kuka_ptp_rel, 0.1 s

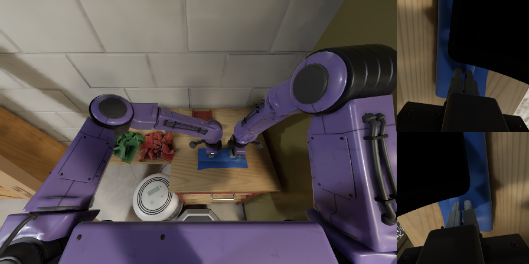R joints 132 -7 6 114 16 -21 -86, 433 -179 896, 0 5 -100, 100 -1 0, 8. L joints 100 1 58 88 -59 -65 8, 433 -67 897, 0 -5 -100, -100 1 0, 8. Torso joints 825. Base. Head 0 54. Camera 123 0 1531, 58 0 -81, 0 -100 0

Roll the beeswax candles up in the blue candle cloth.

R: PTP_REL {A1 -0.63, A2 0.09, A3 -0.21, A4 -1.61, A5 0.01, A6 -1.11, A7 0.36}
R: GRIP(9.2)
L: PTP_REL {A1 -0.46, A2 -0.25, A3 0.13, A4 -1.67, A5 0.63, A6 -0.50, A7 -1.21}
L: GRIP(8.8)
